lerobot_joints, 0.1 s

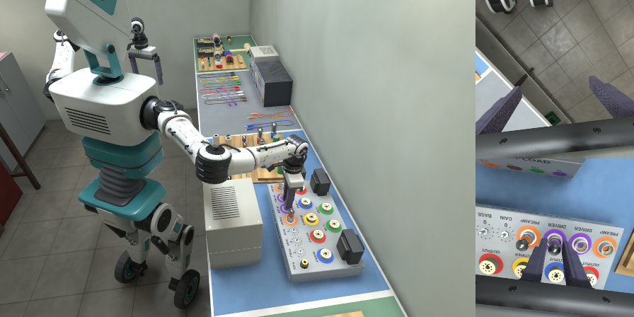R joints 82 130 -97 101 93 -76 31, 108 -654 100, 0 0 -100, 88 48 0, 28. L joints 113 36 -98 92 -71 95 -125, 479 176 283, 0 0 -100, 0 100 0, 128. Torso joints 363. Base. Camera -626 -763 916, 71 29 -64, 38 -93 -1
{"right_j1.pos": 82.1, "right_j2.pos": 130.4, "right_j3.pos": -97.1, "right_j4.pos": 100.8, "right_j5.pos": 92.6, "right_j6.pos": -76.1, "right_j7.pos": 31.5, "right_grip.pos": 22, "left_j1.pos": 113.4, "left_j2.pos": 36.3, "left_j3.pos": -98.4, "left_j4.pos": 91.5, "left_j5.pos": -71.2, "left_j6.pos": 95.1, "left_j7.pos": -125.3, "left_grip.pos": 100, "t1.pos": 362.5, "forward.pos": 0.0, "left.pos": 0.0, "turn_left.pos": 0.0}

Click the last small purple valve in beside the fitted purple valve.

{"right_j1.pos": 80.7, "right_j2.pos": 131.3, "right_j3.pos": -92.2, "right_j4.pos": 101.6, "right_j5.pos": 94.2, "right_j6.pos": -79.8, "right_j7.pos": 31.4, "right_grip.pos": 22, "left_j1.pos": 113.3, "left_j2.pos": 36.3, "left_j3.pos": -98.4, "left_j4.pos": 91.5, "left_j5.pos": -71.2, "left_j6.pos": 95.1, "left_j7.pos": -125.3, "left_grip.pos": 100, "t1.pos": 362.5, "forward.pos": 0.0, "left.pos": 0.0, "turn_left.pos": 0.0}
